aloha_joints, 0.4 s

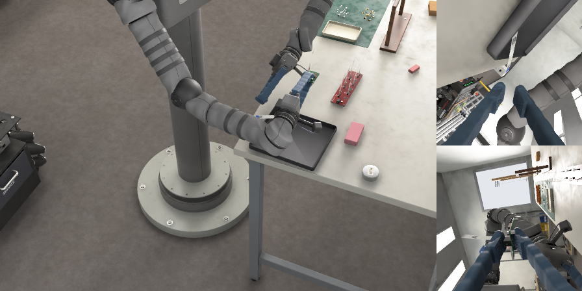R joints 38 5 -7 60 -119 125 -35, 560 -12 987, -26 96 10, -2 10 -100, 11. L joints 78 37 -123 110 -116 -16 -50, 422 -57 862, 10 -94 -33, 57 -22 79, 14. Camera 1344 -1219 2217, -48 49 -73, 74 67 -4
[1.370, 0.651, -2.148, 1.918, -2.018, -0.272, -0.871, 0.11, 0.670, 0.082, -0.119, 1.044, -2.075, 2.188, -0.616, 0.09]

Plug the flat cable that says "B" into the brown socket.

[1.362, 0.628, -2.163, 1.888, -2.032, -0.319, -0.853, 0.11, 0.669, 0.082, -0.118, 1.045, -2.075, 2.187, -0.615, 0.00]
